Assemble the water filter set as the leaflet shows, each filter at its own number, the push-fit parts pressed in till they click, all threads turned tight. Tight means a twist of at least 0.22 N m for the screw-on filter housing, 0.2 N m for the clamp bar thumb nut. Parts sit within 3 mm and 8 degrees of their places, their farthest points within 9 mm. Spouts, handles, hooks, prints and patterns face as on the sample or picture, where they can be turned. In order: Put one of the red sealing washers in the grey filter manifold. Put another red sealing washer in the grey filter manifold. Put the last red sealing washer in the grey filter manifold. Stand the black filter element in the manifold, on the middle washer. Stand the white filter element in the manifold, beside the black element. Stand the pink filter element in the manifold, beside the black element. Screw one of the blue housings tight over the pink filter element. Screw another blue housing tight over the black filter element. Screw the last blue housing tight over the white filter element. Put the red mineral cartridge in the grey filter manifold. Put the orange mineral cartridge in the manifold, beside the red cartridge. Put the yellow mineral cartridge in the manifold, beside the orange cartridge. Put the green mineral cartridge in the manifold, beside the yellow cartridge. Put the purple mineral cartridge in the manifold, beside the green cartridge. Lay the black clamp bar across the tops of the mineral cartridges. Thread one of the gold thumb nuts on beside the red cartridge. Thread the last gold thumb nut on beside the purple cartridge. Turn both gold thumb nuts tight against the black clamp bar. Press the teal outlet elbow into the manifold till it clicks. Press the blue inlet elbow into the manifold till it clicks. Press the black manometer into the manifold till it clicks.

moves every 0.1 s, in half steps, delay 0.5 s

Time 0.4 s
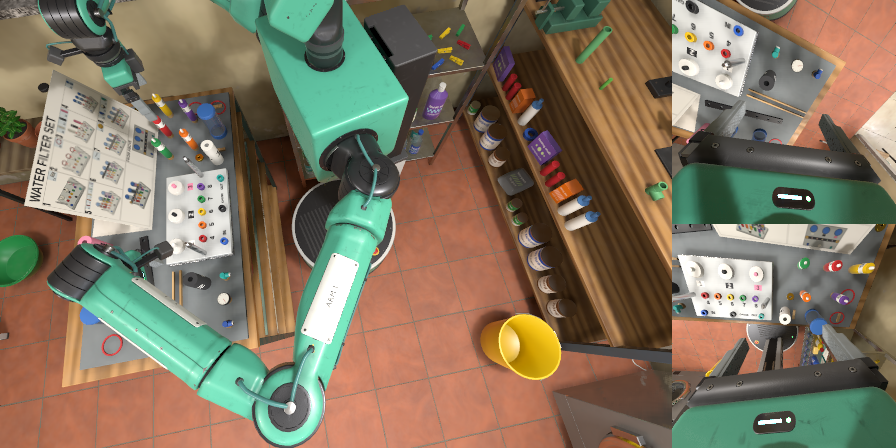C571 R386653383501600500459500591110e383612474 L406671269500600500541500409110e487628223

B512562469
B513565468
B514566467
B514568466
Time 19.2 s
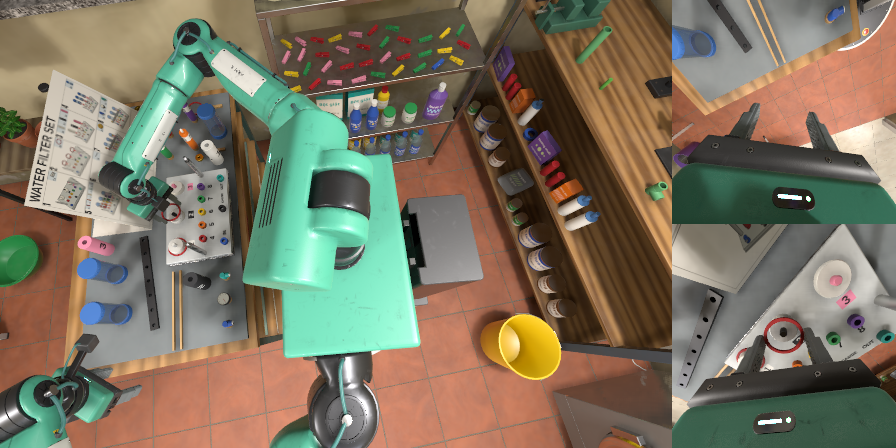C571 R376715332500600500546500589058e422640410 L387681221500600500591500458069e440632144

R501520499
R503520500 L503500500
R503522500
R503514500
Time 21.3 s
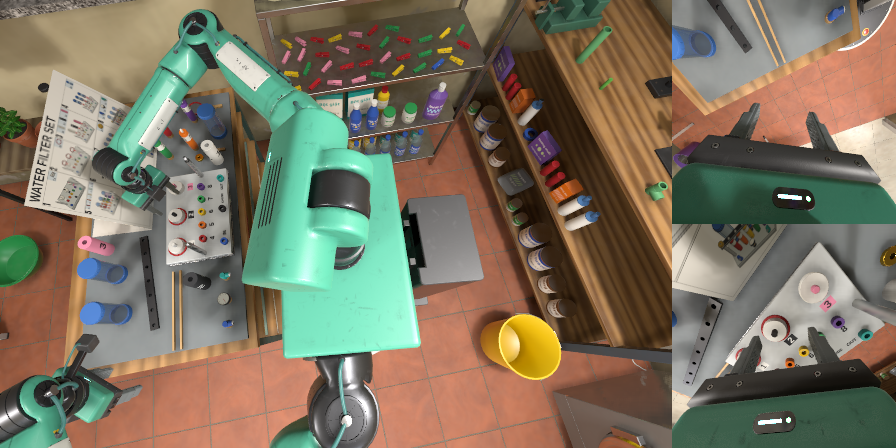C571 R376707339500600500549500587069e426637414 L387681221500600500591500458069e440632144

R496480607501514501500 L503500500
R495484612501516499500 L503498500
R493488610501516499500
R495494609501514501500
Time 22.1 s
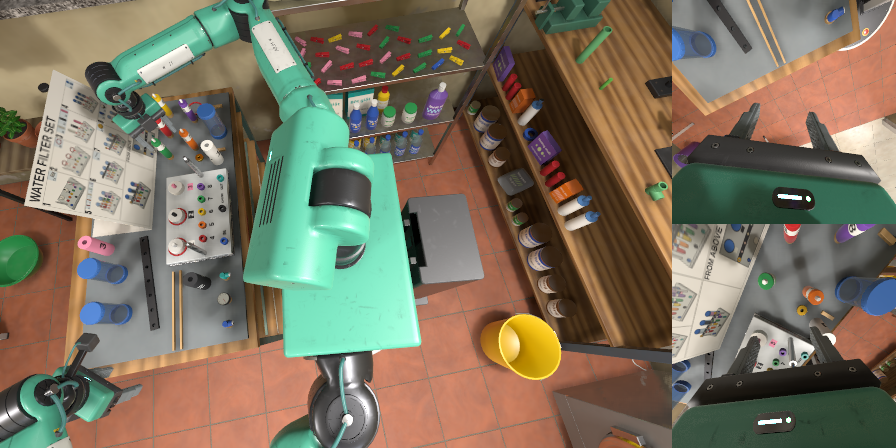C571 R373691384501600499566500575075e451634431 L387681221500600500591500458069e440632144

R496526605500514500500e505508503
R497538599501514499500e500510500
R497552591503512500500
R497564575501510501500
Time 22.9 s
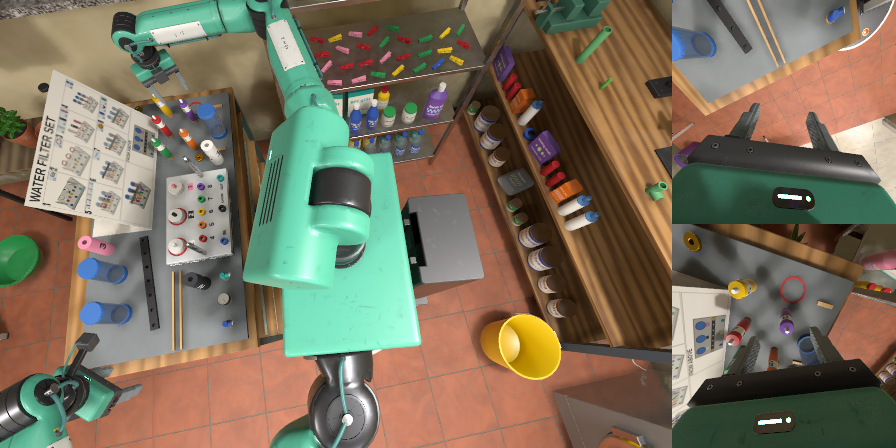C571 R370702433501600499581500558075e462638436 L387681221500600500591500458069e440632144

R503540500
R502520496
hold
R503498497
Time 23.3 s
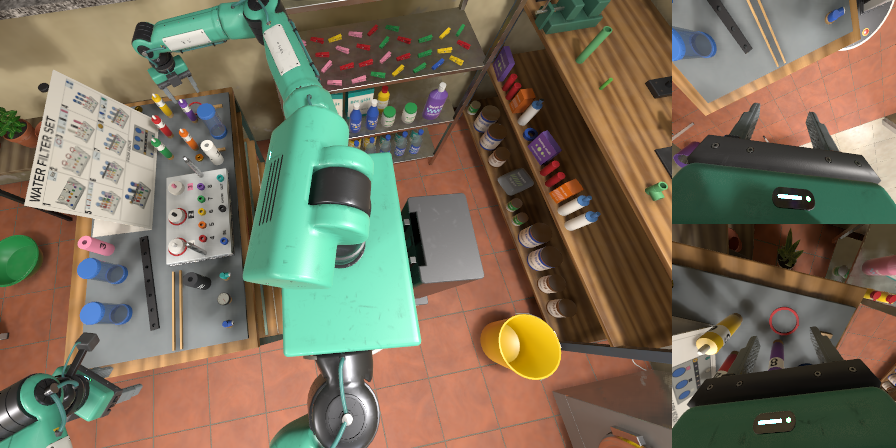C571 R370720443500600499584500554075e459642435 L387681221500600500591500458069e440632144

hold
hold
hold
hold
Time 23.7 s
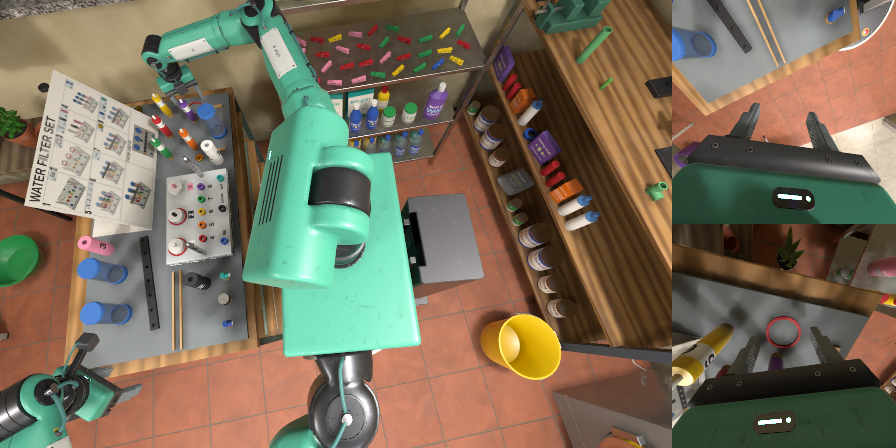C571 R370726443500600500584500554075e458644435 L387681221500600500591500458069e440632144

R502496496
hold
R502496496
hold
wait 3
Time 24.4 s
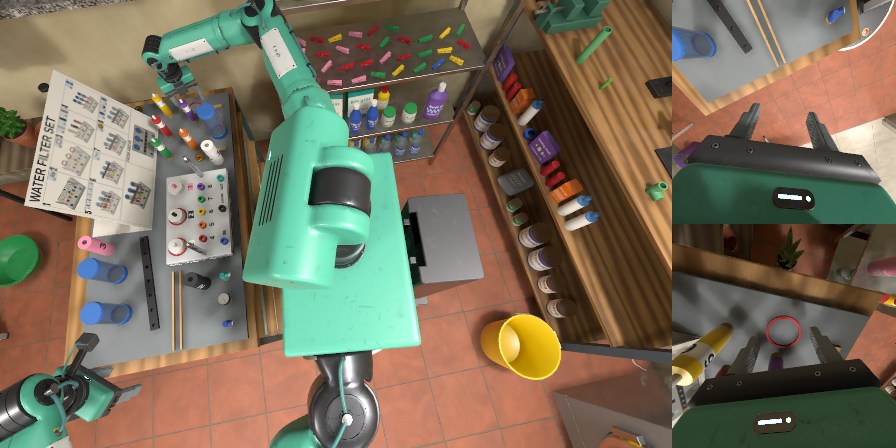C571 R370726443500600500584500554075e458643435 L387681221500600500591500458069e440632144

hold
R503514495
R506528492
R505528493
R503518497e485502495
Re488494495
hold
R501498499
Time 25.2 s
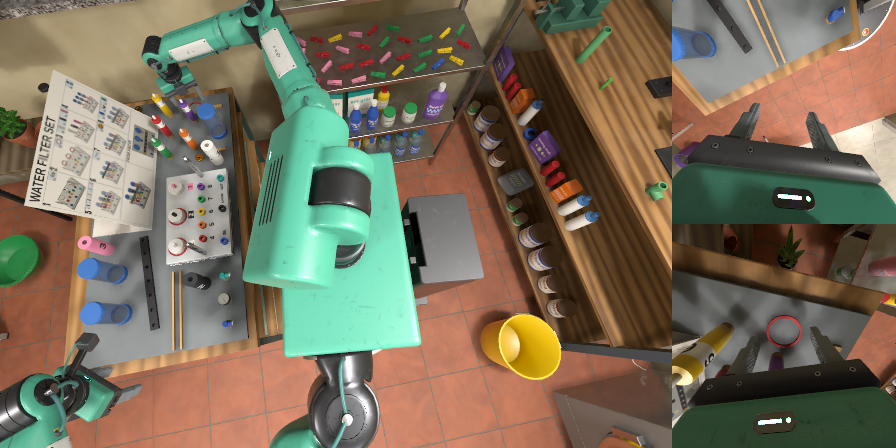C571 R370727442500600500584500554075e458644435 L387681221500600500591500458069e440632144

R501498499501500499478
hold
hold
R504498499
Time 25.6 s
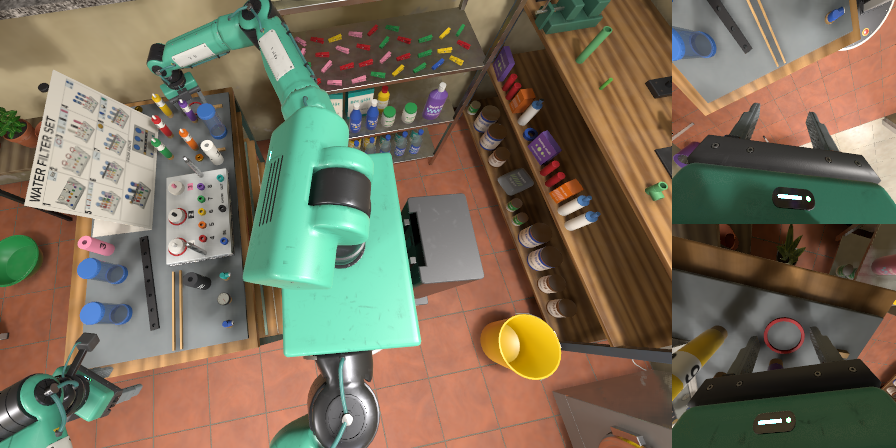C571 R370731441500600500584500554075e457644434 L387681221500600500591500458069e440631144

R504494499
R504476499
R501452499
R501422499
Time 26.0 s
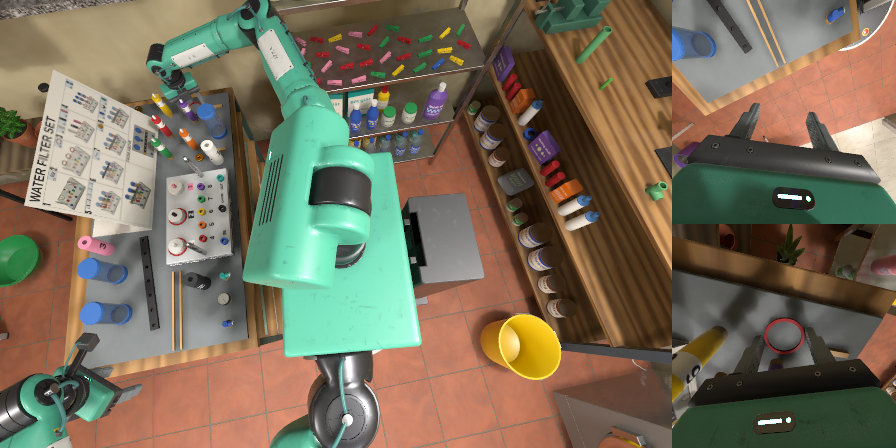C571 R370731441501600500584499554058e456644434 L387681221500600500591500458069e440631144

R502400496
R502394490
R501398483500498500500
R502414463500496500500
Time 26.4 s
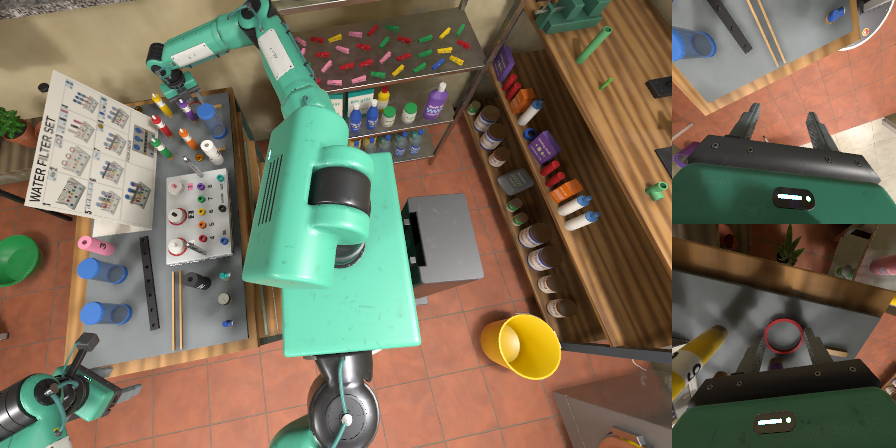C571 R370728442501600500584499554058e458643435 L387681221500600500591500458069e440631144

R502430442500494500500
R504452417500490500500
R503470398500486500500
R504486390499484499500
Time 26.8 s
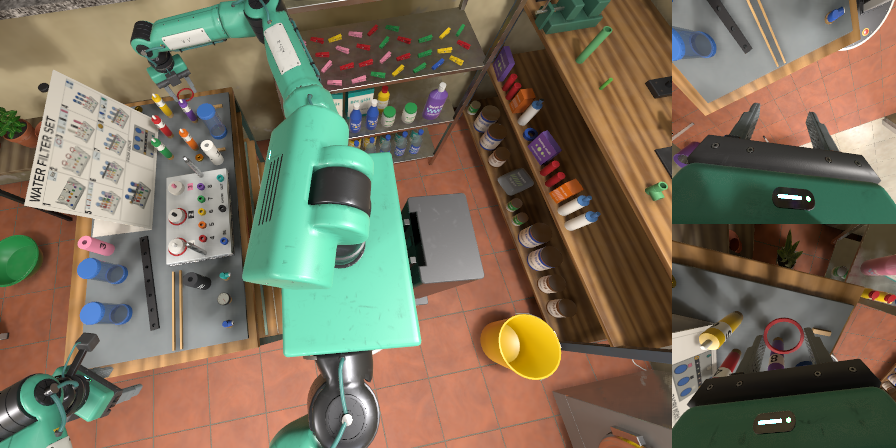C571 R370708440500600500584500554058e462639436 L387681221500600500591500458069e440631144

R504498387499486499500e474490488
R506508386500486500500e465488485
R504512384499486501500
R505516388497486500500
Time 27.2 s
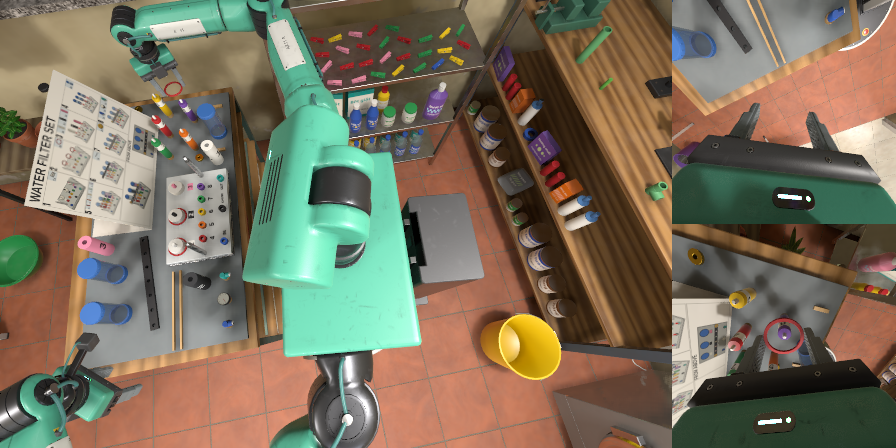C571 R370696429500600501581500559058e463638437 L387681221500600500591500458069e440631144

R504520390497484500500
R505526391500484500500
R505530391500486500500
R505536394499488501500e443498465
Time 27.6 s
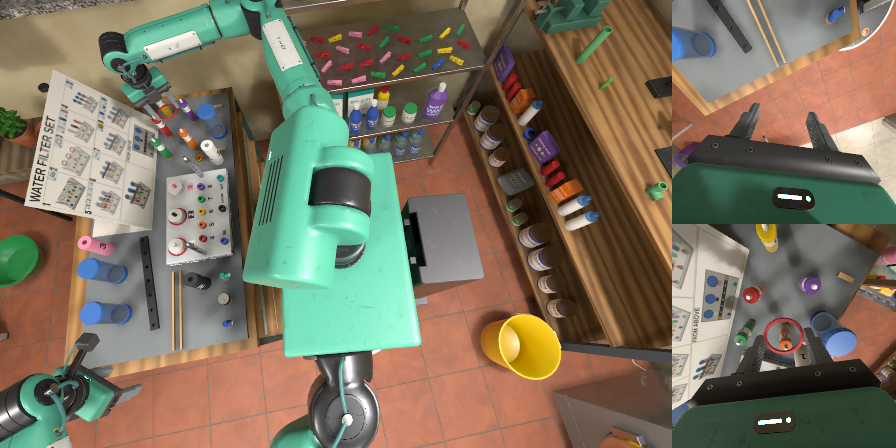C571 R370695405501600501574499567058e458636435 L387681221500600500591500458069e440632144

R505540400499488501500
R505542418500488500500
R505542442499492499500
R503532468497496500500
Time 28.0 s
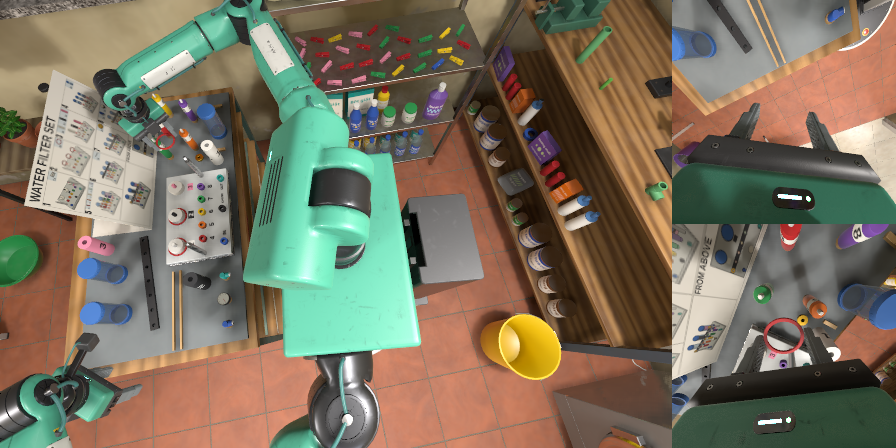C571 R371700382501600501566499575058e449636430 L387681221500600500591500458069e440632144

R504522486499498501500
R503510495
hold
hold
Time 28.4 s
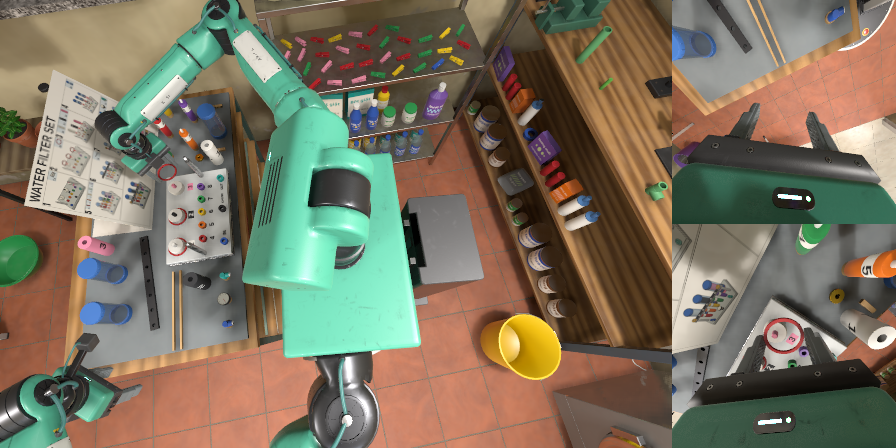C571 R371710359501600501558499581058e435638422 L387681221500600500591500458069e440632144

hold
hold
hold
R501498501
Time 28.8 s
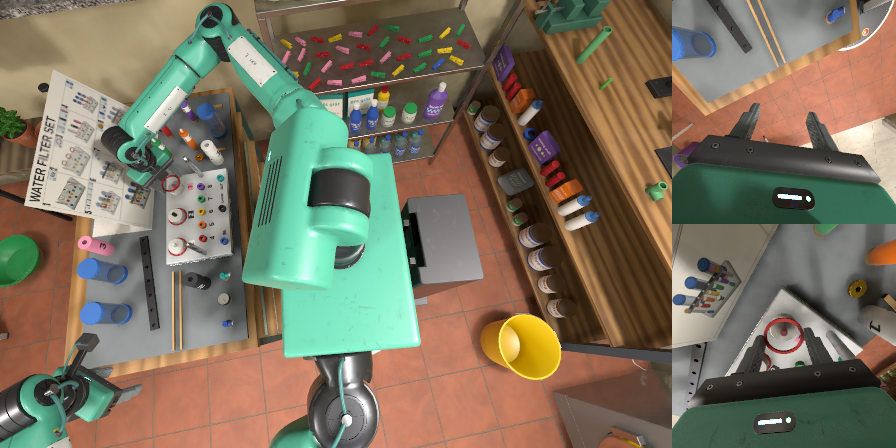C571 R371715356500600500557500582058e434639421 L387681221500600500591500458069e440632144

hold
hold
R503498500
hold
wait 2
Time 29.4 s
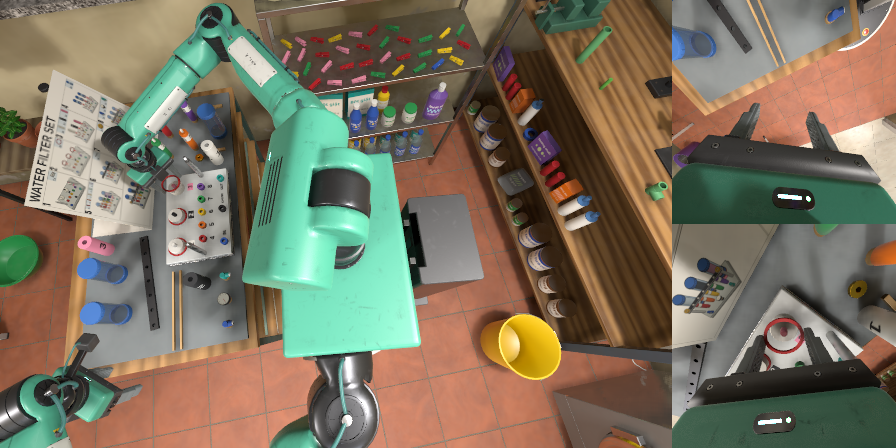C571 R371715356500600500557500582058e434639421 L387681221500600500591500458069e440632144

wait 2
R503504497501500499500
R503510497
R504518499
R503526500
R503524500
R503520500
R503520500
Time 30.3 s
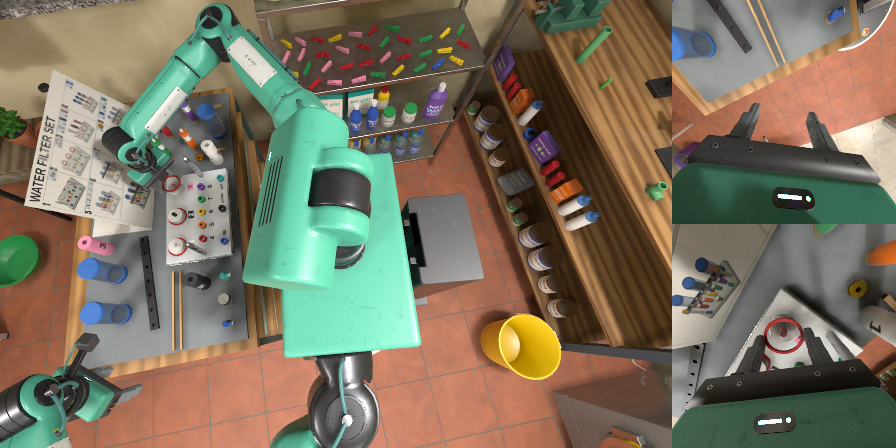C571 R372716356501600501557499582058e434639420 L387681221500600500591500458069e440632144

R501522499
R501514499
hold
hold
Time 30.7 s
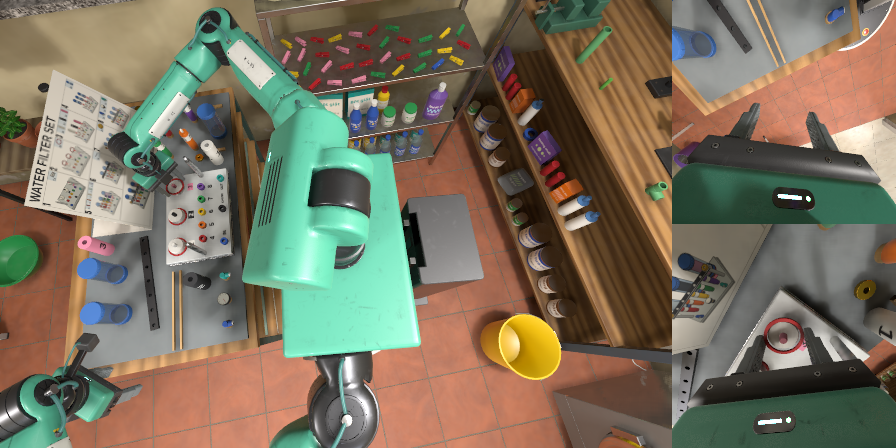C571 R372721356501600501557499582058e433641420 L387681221500600500591500458069e440632144

R503500500500500500511
hold
hold
hold
